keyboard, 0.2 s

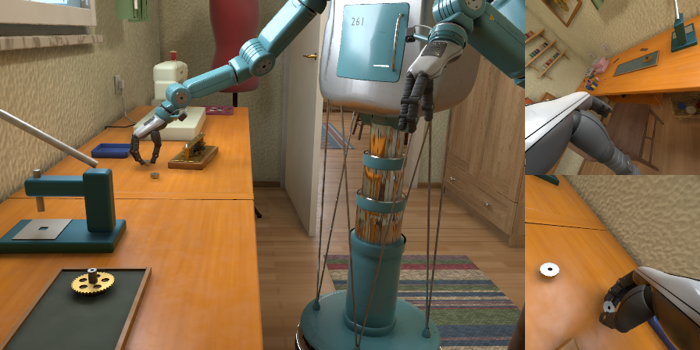R -350 387 1417, 0 100 0, -96 0 -29, 18, tips 15 30 124, 23 63 125, 6 64 125. L 281 143 834, 0 100 0, 60 0 80, 96, tips 15 12 123, 21 -106 124, 4 -106 125. Base. Camera 413, 1 29 96, 100 -2 0

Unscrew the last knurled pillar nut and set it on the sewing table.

R> f6 x15 thumb 1 -2 1 index 0 2 1 middle 0 1 0
